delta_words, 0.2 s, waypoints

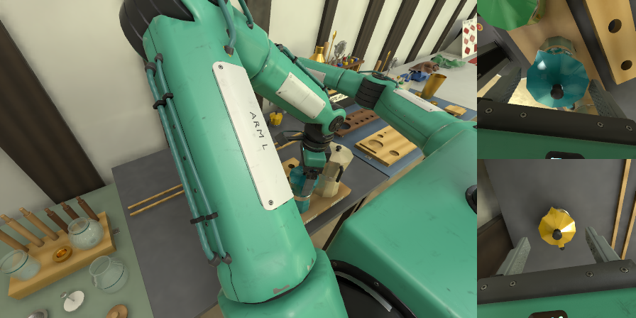R 193 515 942, -1 100 1, 61 1 -79, 83. L 194 467 430, -1 100 -1, 13 1 99, 101. Base. Camera 619, 0 68 74, 100 0 0

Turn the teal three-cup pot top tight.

R right 0 L right 0 close 35 B500500500
